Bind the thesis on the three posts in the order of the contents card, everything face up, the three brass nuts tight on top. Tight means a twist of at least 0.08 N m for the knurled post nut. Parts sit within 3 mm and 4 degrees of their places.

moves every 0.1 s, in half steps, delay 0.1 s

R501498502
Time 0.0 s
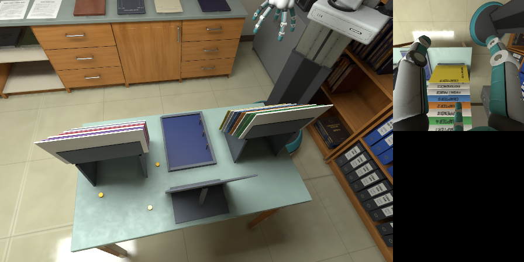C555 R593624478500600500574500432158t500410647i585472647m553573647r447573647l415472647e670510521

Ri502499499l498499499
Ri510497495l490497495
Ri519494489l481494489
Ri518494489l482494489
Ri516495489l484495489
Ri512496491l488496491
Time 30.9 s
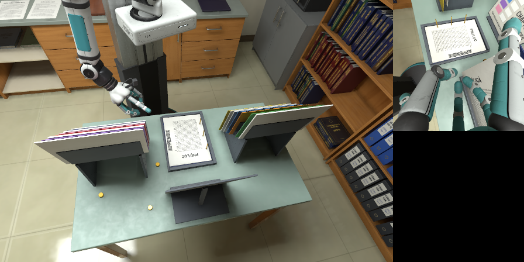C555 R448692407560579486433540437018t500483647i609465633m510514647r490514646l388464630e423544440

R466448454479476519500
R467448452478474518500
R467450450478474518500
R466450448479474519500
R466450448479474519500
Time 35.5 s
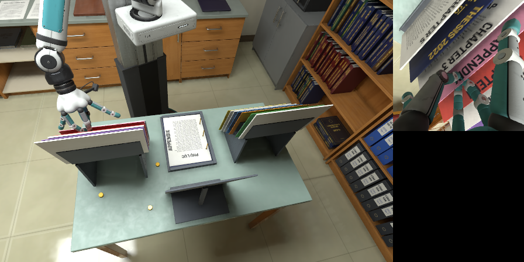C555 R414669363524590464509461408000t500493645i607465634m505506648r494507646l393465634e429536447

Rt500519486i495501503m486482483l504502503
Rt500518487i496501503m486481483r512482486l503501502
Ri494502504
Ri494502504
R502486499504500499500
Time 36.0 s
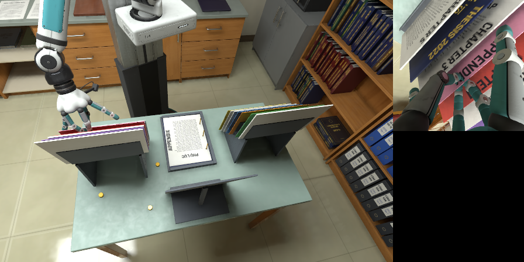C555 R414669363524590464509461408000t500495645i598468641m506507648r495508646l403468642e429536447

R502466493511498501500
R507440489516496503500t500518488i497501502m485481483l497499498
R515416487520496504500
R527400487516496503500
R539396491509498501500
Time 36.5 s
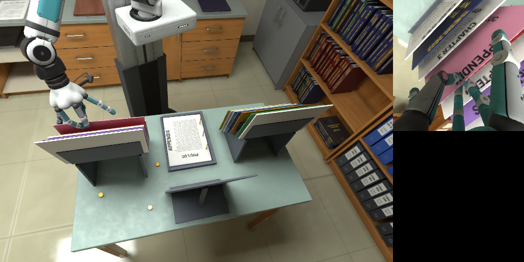C555 R416655360523594476512473404000t500495645i595469643m506507648r495507646l402468641e432534449

R547398495
R549398495
R549398495
R547400495
R543410497502502499500
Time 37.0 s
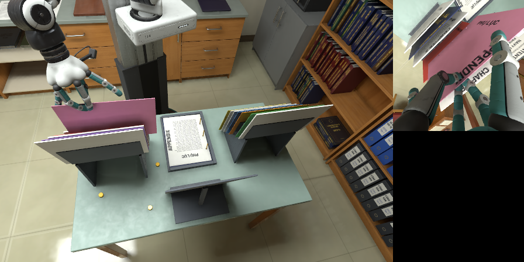C555 R430625358522595478512475404000t500494645i594470644m506506647r495507646l401468641e443524461

R536428501506506498500
R523454507511510494500i501500499m484482482r511484487
R513478515516514493500
R506496519523520493500
R506504523525522492500i498500501
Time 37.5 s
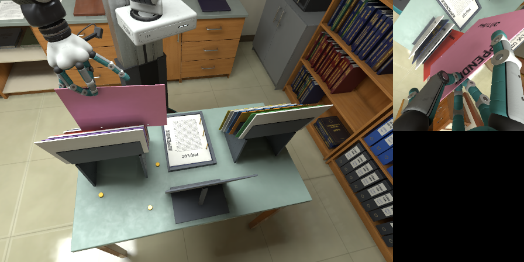C555 R436615360524596488500487401000t500494646i595470643m505506647r495507645l401468641e445524462

R504506526526524489500
R505508530526526489500
R507508529527526491500
R510506530526526489500
R513508534524526490500t501519486i499501500r511486489
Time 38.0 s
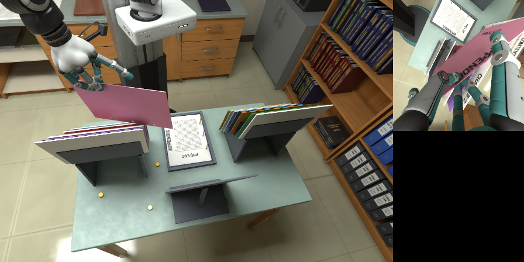C555 R439617367532595504476512404000t500494646i592470644m505506647r494506645l401468641e443525459

R514510536524528490500
R517510539524528490500
R518512543522528489500i498501501
R522514548519530487500
R525518551519530487500
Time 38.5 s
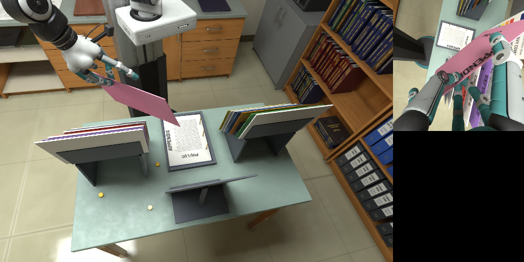C555 R444620378543589513454534418000t500494646i590471645m505506647r494506645l401468641e443525460

R529530556518528486500
R530546560517526482500
R528564560516522478500m485483483r512485487
R525580557513518477500
R525592551512514477500
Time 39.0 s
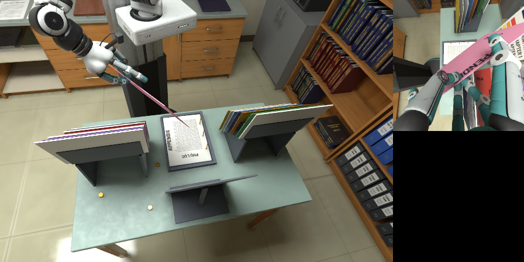C555 R452635393561578515445555437000t500493646i589471645m505506647r494505645l401468641e441525461

R524596547508514480500
R522598543505514484500
R522598543504512486500
R522600541504512486500
R519600540503512484500
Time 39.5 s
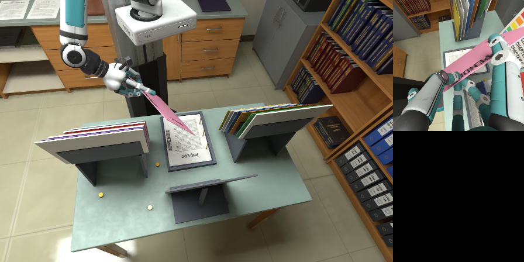C555 R459659403573567512448566446000t500493646i589471645m505505646r494505645l401468641e435531451

R519596538508514480500
R519592538513518477500
R517586534517520475500
R514578531519520475500
R515572527519518475500
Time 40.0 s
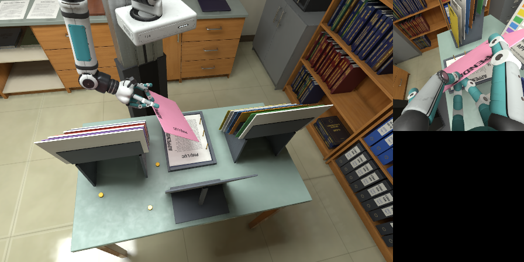C555 R464684412586550506456581462000t500493646i589471645m505506646r494505645l401468641e423551434

R515572527519518475500t501521485m486483484r512486488
R516570524520520477500
R516568522520520477500
R513558519517516480500
R511544513513512483500
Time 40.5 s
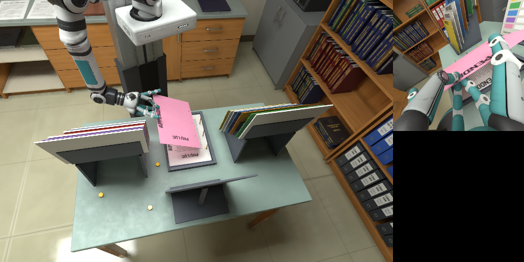C555 R469704418596527497473595487000t500493646i589471645m505506647r494505645l401468641e410585423

R507526508508508491500
R504510505503504497500
hold
hold
R515500493497498499500
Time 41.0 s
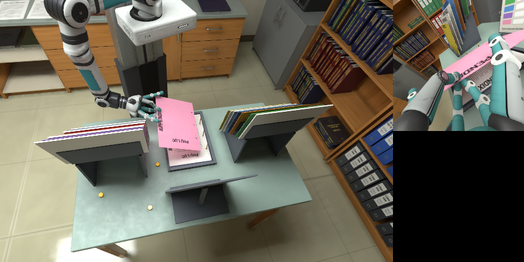C555 R470707419597523494477597491000t500493646i589471645m505506646r494505645l401468641e408591423

R528504482497496497500
R537506477497496497500
R539506477495496497500
R536506480495496497500
R530504484
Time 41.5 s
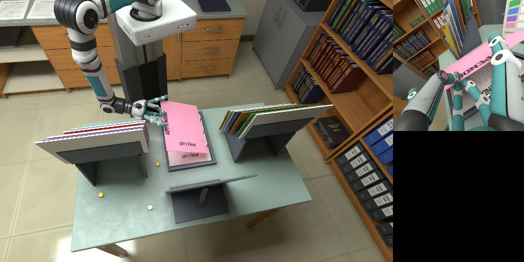C555 R478709413598521497479597487000t500493646i589471645m505506646r494505645l401468641e418594417

R518502490497500499500
hold
Rm486484485
hold
hold
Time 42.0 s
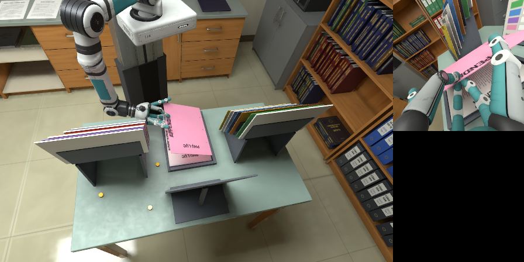C555 R481710412598520497480597487000t500493646i589471645m505506647r494505645l401468641e420595416

hold
R503502501
R505504503
R505506503
R503506503
R503506503
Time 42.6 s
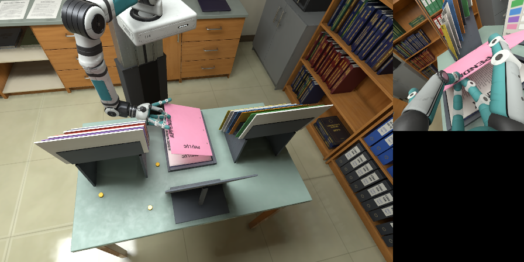C555 R482711412598520497480597487000t500493646i589471645m505506647r494505645l401468641e421597416

R503506503
R503506503502500499500
R501506504
R501506504
R501506502
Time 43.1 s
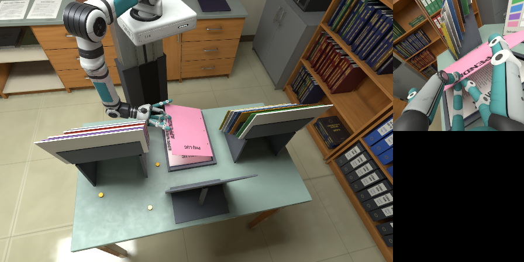C555 R482713412598520497480597488000t500493646i589471645m505506647r494505645l401468641e421599416

R498512501501500502500
R496520501502500506500
R494528502502500508500
R494532502501500508500
R496534501501500510500
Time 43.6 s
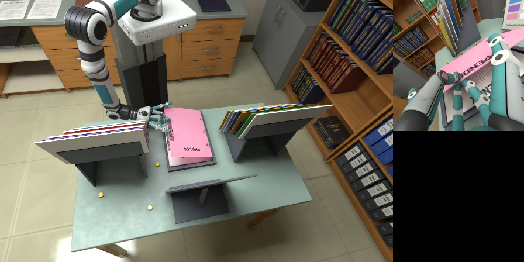C555 R481720412597525498475596489000t500493646i589471645m505506647r494505645l401468641e421602416

R498538501501500510500m487484486
R499536503501502510500
R499532503501502508500
R498518501500500506500
Rr513485487
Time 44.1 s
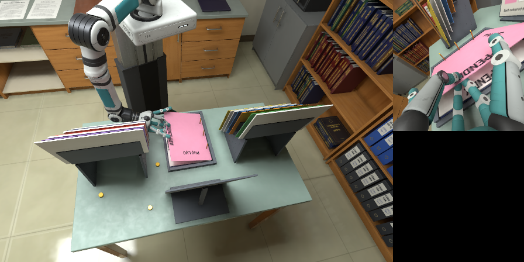C555 R481728412595531498468594490000t500494646i589471645m505506647r494506645l401468641e422606415

R501498502
hold
hold
R501502502500500506500
R499508503501500515500r513484486
R499510503502502520500
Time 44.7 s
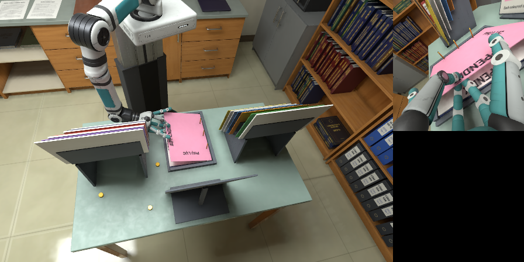C555 R481729412594535498465593490000t500494646i589471645m505506647r494506645l401468641e423605415

R498512501502502520500
R499512503500500521500
R501512502500500521500t500519486r513483485
R501510502502500520500
R500510500503500516500t500514490m490487489r510486488l499500500
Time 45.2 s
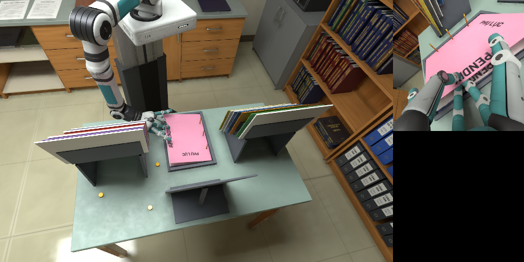C555 R480733412585552498448585492000t500494645i589471645m505507647r494507646l401468641e427598414

R501506502501500510500t500505498m496495497r504495497
Rt500499501m500499500r500499500
Rt500499500m500500499r500499499
R501498502t500499500m500499499r500499499l501500501
Rt500498500m500499499r500499499l500500501
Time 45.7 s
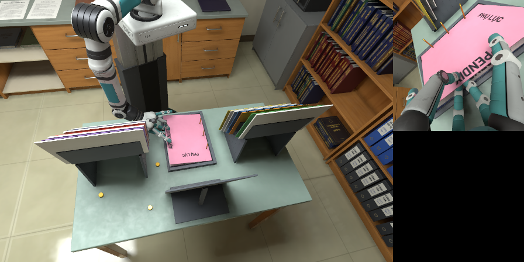C555 R480735412582557499443582493004t500493645i589471645m507509648r493509647l401468640e428597413

Rt500496500m501501499r498501499
Rt500491500i508497496m504505499r496505499l496499497
Rt500490500i513495492r496506499l494498496
Rt500494501i516495490m502504499r497505500l489496491
Ri513496491m501501499l491497493
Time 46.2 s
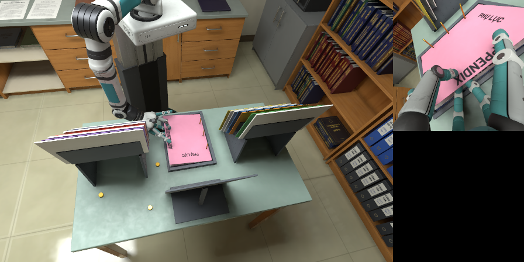C555 R480735411582557499443582493019t500483646i601467639m510514647r489514645l396466637e429597413

Ri511497492r500500501l494498495
Ri507498494l495498495
Rm500499500l496499496
Ri502499498m499499500
Ri502499497r501499500l497499498
hold
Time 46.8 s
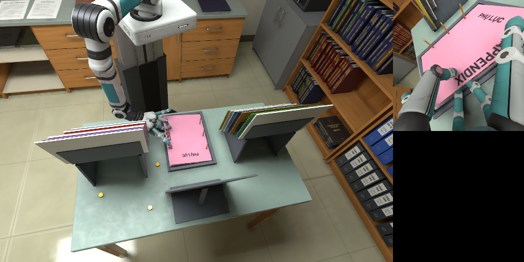C555 R480735411582557499443582493019t500483646i611464631m510514647r489515646l391464632e429597413

R492498507l497499497
R475496514i502499498
R463494521i502499498
R459494522
R468484519i504499496
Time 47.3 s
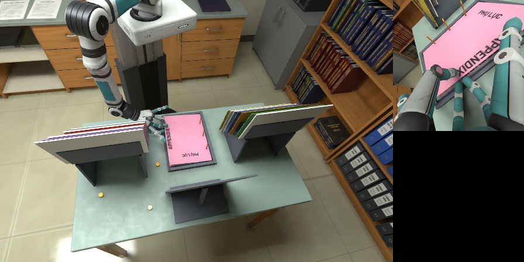C555 R473734415582557498443582493018t500483646i609464632m510514647r490514647l387463629e421597416

R485464513
R507452508497494503500
R524452503494488508500
R541452495492480513500
R552446492489472516500
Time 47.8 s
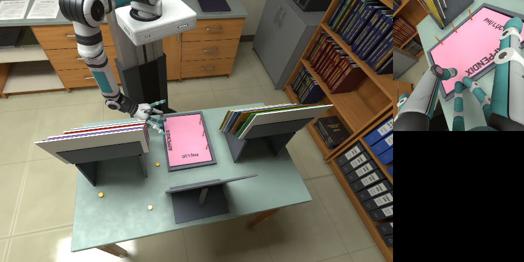C555 R476723416579562503439578485018t500483646i610465632m510514647r490514647l387463629e427583416

R558442492487468517500
R559442493487470517500
R561442493487470517500
R561442495487470517500
R563442494485470520500
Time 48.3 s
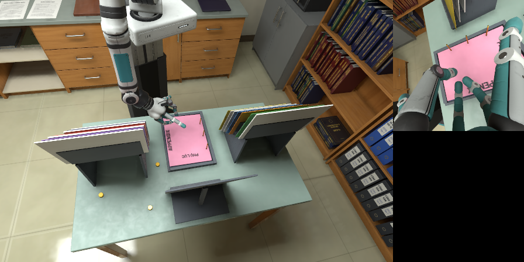C555 R491708414564575515435564458018t500483646i610465632m510514647r490514647l387463629e451561421

R563442494483470518500
R566444495483470518500
R566446495483472518500
R566448497482472516500
R566448497480474515500
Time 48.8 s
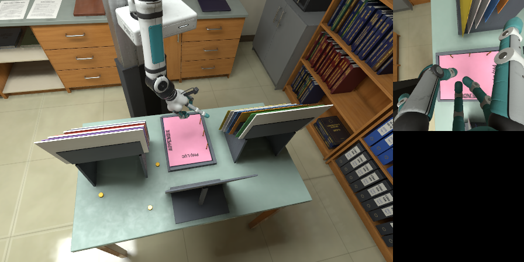C555 R509694412545588517441544432018t500483646i610465632m510514647r490514647l387463629e471544436

R568450497478474516500
R571450498478474516500
R573452497477474514500
R573454497475474512500
R573456497475474512500
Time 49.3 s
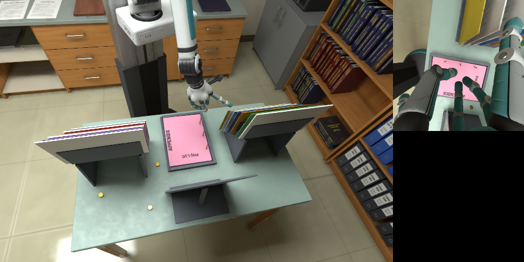C555 R528682411529596506456519412018t500483646i610465632m510514647r490514647l387463629e482534452

R573458497474474511500
R574460495475474508500
R576462494475474508500
R576464494473474509500
R574464495473474507500
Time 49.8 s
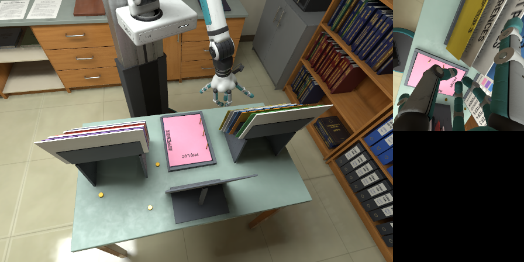C555 R549672408520597488478493403018t500483646i610465632m510514647r490514647l387463629e490532462

R574466495473472507500
R573468493473472509500
R573470493473474509500
R572472494473476507500
R561474495477478506500
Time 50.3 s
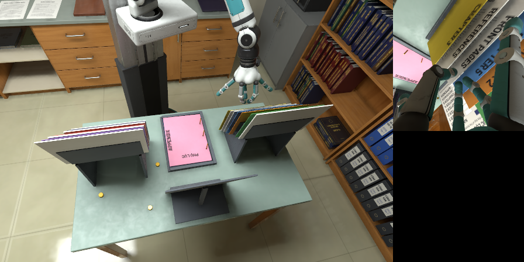C555 R570664406518593469504468405018t500483646i610465632m510514647r490514647l387463629e498534467

R543480497482484504500
R524488496488490502500
R508494499
hold
hold
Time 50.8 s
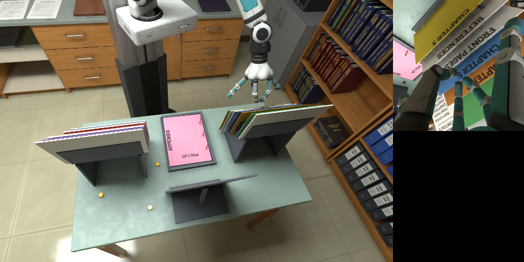C555 R577661405519591462512460409018t500483646i610465632m510514647r490514647l387463629e501535469

hold
hold
R494496500
R492496501
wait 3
R496516506
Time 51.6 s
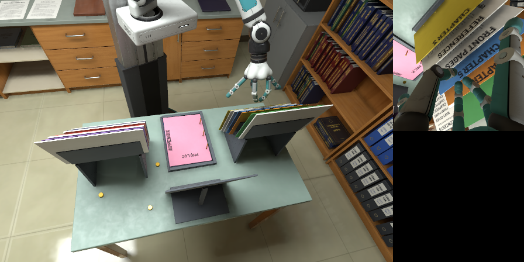C555 R576661405519591462512460409018t500483646i610465632m510514647r490514647l387463629e500535469

R494536513
R494550519
R494556521
R494556515
R495550510500500500500
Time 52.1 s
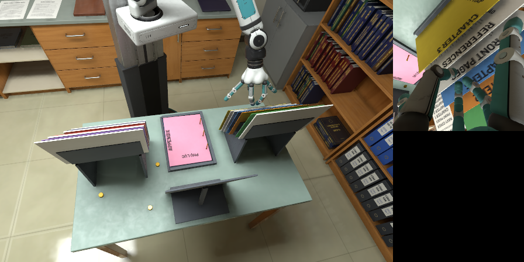C555 R575671408519591462512460409018t500483646i610465632m510514647r490514647l387463629e505538467

R496540508
R496532508
R494526506
R496518506
R497510503
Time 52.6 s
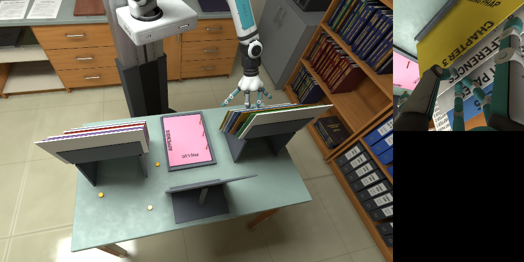C555 R575682410518591462512460409018t500483646i610465632m510514647r490514647l387463629e510544465

hold
hold
Rt500501500i503499497m499498500r501498500
Rt500505500m497496500r503496500
R496498501m497496500r503496500
Rt500505500m497495500r503495500
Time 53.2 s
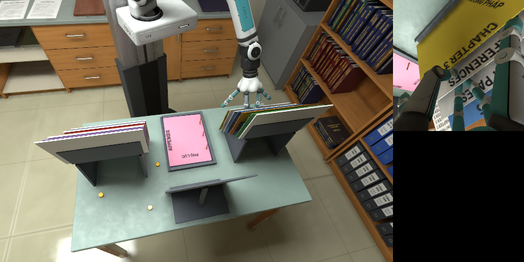C555 R575684411518591462512460409011t500486647i610465632m508511647r492511647l387463629e510545465

Rt500505500m497495500r503495500
Rt500505500m496495499r504495499
Rt500500499m495494501r505494501
Rt500508495i502499498m494492494r506493494l502501502
Rt500516489i499500501m489486488r510487488l506502505
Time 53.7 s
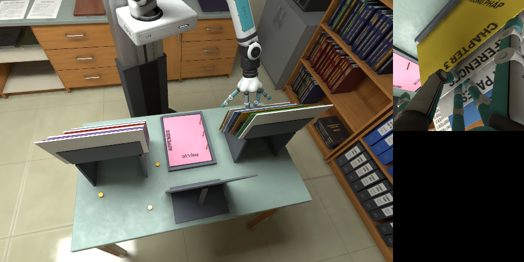C555 R575684411518591462512460409003t500489646i610464632m506506650r494507649l388463629e510545465

Rt500523484i496501503m486483481r514483482
Rt500521485i494502505m486483483l506502505
Rt500519487i494502505m486482484r514482485l506502505
Ri494502505l506502505
Rl506502504
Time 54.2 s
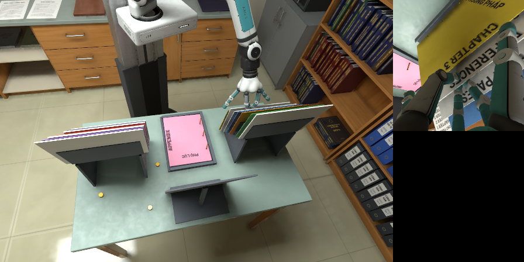C555 R575684411518591463512460409000t500493644i603467638m506507647r494507647l397466637e510545465

Rr514482484l506502504
Rt500518488l506502504
Rl507502504
R498496501
R497496499498500501500
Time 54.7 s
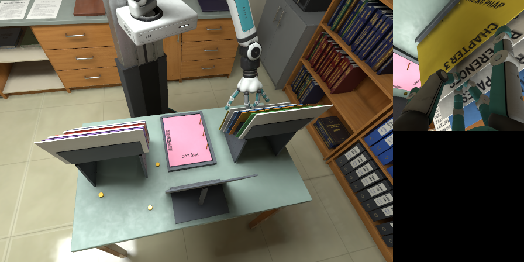C555 R575684411518591463512460409000t500493645i600467640m506507647r495507647l406469643e510545465

Rr514481484l503501501
R498496501
Rl503501501
hold
R497488497503500501500
R498472492509500501500
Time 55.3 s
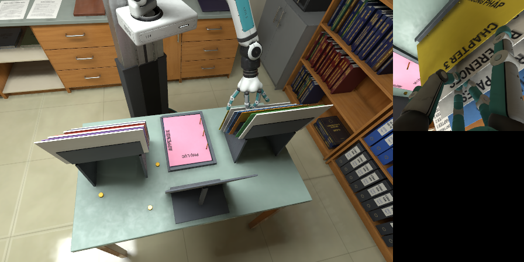C555 R575683411518591462513460409000t500493645i600467640m506507647r495507647l410471645e510545465

R498454488513498502500
R491434484516498503500
R487416481518498503500m485481483
R479404480515498501500
R465400476
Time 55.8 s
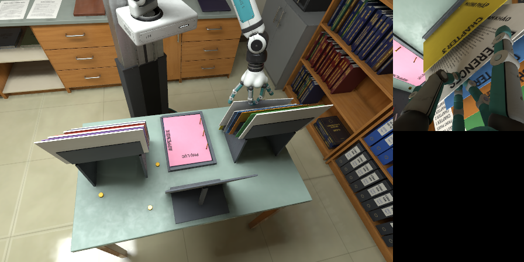C555 R573665406516596476515474405000t500493645i600467640m506506647r495507647l411471645e500536465

R458396474
R456396474
R455396472
R455398472m484483484
R455404477500502500500
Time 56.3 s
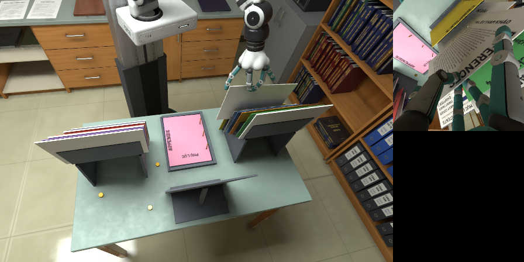C555 R562638399516596477515475404000t500493645i600467640m506506647r495506647l411471645e485526471

R452414482502504499500
R448436496510508499500
R443462512518514496500
R436486529523518494500
R430498537528522495500
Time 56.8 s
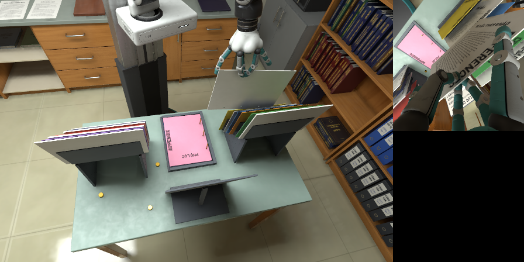C555 R548624401517598487505486401000t500492645i600467640m506505647r495506646l411471645e474520477

R427502541530524495500
R427504541530524495500
R426504539529522493500r514484485
R426504539531522492500
R424506537530524490500
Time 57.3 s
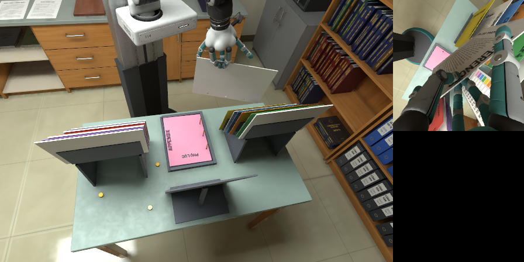C555 R531625411522597507486510402000t500492646i600467640m506505647r495505646l411471645e466518481

R425508535530524488500
R426510532529522486500
R430512529527522487500
R431516527527524485500t501520485m485485485r514486486
R432518522524524484500
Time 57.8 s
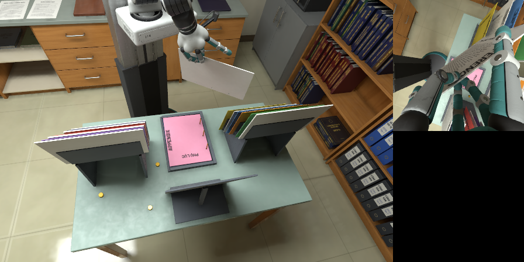C555 R513628420537589526468538413000t500492646i600467640m506505646r495505646l411471645e459517484

R434524517523524480500
R437532514520524479500
R439540507518526479500
R442548502517526480500
R445554499516526478500
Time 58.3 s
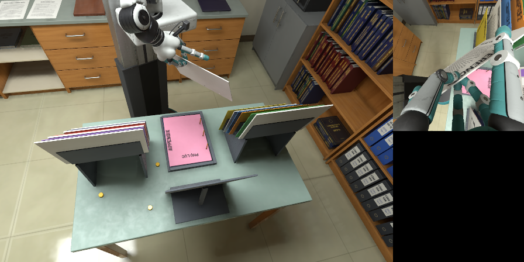C555 R497637424560574530459560432000t500491646i600467640m505505646r495505645l411471645e455518479

R447562498516528478500t501521485m485485486r513485487
R450570495514528479500t501521485m487484486
R454576496512528477500t501521485
R460584494512528477500t501521485
R462592493512528479500t501521485
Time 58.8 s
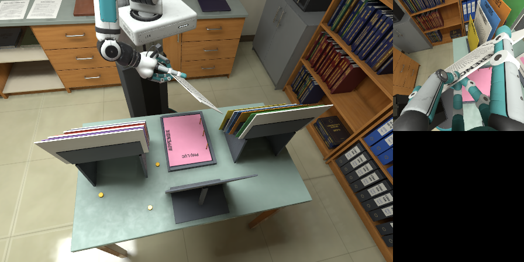C555 R483657422582554519459579454000t500491646i600467640m505505646r495504646l411471645e442530450

R465596495512526479500t501521485
R469596495512526479500t501521485
R472596497512526479500t501521485
R473598496512526479500t501521485
R475600495513524481500t501521485
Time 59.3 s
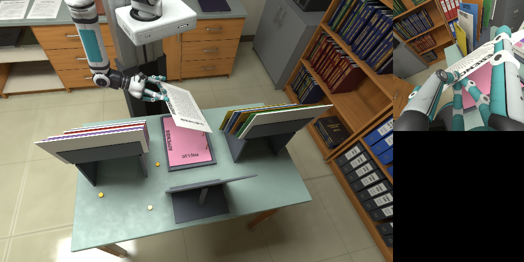C555 R475684420594534503467591474000t500491646i600467640m505505646r495504646l411471645e421561428

R475600495513524481500t501521485
R478594497513524481500t501521485
R483572499510520486500t501521485
R490546501506512492500t501521485
R496520501t501521485
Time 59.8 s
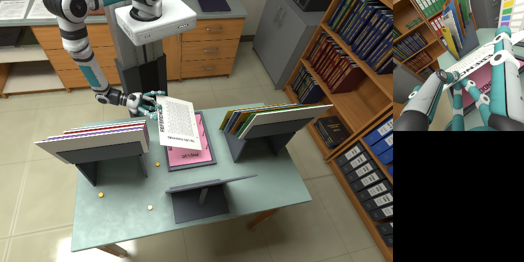C555 R470705418597521488478597488000t500491646i600467640m505505646r495504646l411471645e408590423

hold
hold
Rt501521485
R501498502t501521485
R503500501499500498500t501521485
R503500503t501521485
